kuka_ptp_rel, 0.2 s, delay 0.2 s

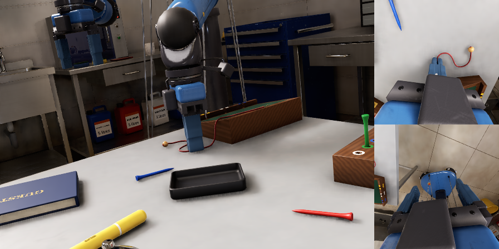R joints -25 12 101 0 -113 25, 460 -36 988, 0 0 -100, 0 -100 0, 94. L joints 11 29 43 0 -72 -60, 571 314 813, 0 0 -100, -76 -65 0, 1. Torso joints 802. Base. Camera 1224 684 1038, -84 -49 -24, -47 87 -15

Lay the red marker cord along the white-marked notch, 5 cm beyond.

L: PTP_REL {A1 -0.23, A2 -0.57, A3 2.46, A4 0.00, A5 -1.89, A6 0.23}
L: GRIP(0.0)
